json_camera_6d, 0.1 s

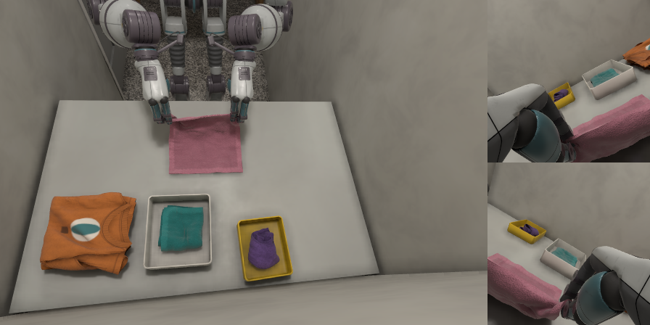R -242 -141 811, -1 63 78, 15 77 -62, 0, tips 21 53 153, 29 68 155, 6 58 153. L -30 -153 847, -16 64 75, -19 -77 61, 0, tips 17 -47 154, 27 -63 155, 6 -65 156. Base. Camera 822, 13 -41 -90
{"right": {"position": [-0.242, -0.141, 0.811], "rotation": [0.988, -0.110, 0.106, 0.152, 0.773, -0.616], "gripper": 0.000, "thumb": [0.021, 0.053, 0.153], "index": [0.029, 0.068, 0.155], "middle": [0.006, 0.058, 0.153]}, "left": {"position": [-0.030, -0.153, 0.847], "rotation": [-0.967, 0.044, -0.249, -0.193, -0.766, 0.614], "gripper": 0.000, "thumb": [0.017, -0.047, 0.154], "index": [0.027, -0.063, 0.155], "middle": [0.006, -0.065, 0.156]}, "base": [0.000, 0.000, 0.000]}

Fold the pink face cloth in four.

{"right": {"position": [-0.243, -0.135, 0.807], "rotation": [0.989, -0.109, 0.105, 0.150, 0.789, -0.596], "gripper": 0.000, "thumb": [0.024, 0.081, 0.141], "index": [0.029, 0.049, 0.146], "middle": [0.007, 0.051, 0.150]}, "left": {"position": [-0.028, -0.147, 0.844], "rotation": [-0.967, 0.046, -0.250, -0.191, -0.782, 0.593], "gripper": 0.000, "thumb": [0.024, -0.077, 0.141], "index": [0.029, -0.043, 0.146], "middle": [0.007, -0.053, 0.149]}, "base": [0.000, 0.000, 0.000]}
